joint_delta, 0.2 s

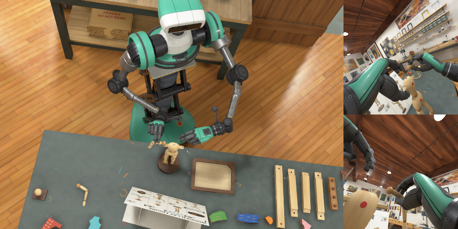R joints -7 25 -19 120 -99 -65 106, 464 -298 1199, 86 -51 -6, -6 -22 97, 10, tips 15 32 125, 24 58 125, 6 57 125, -10 42 56, -22 41 51. L joints 72 11 -66 60 -45 55 119, 508 -161 1213, -18 -66 -73, -8 75 -65, 62, tips 15 -8 124, 24 -85 125, 6 -85 126, -10 -41 66, -22 -39 60. Torso joints 407. Base. Camera 1040 -686 2926, -36 27 -90, 42 90 11

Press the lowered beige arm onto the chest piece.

R498502497498497500508490t501513496i499494498m500493497r500501499l501499501 L500501500501500499500501t500500500i500500501m500500500r500500499l501500500 B500500500
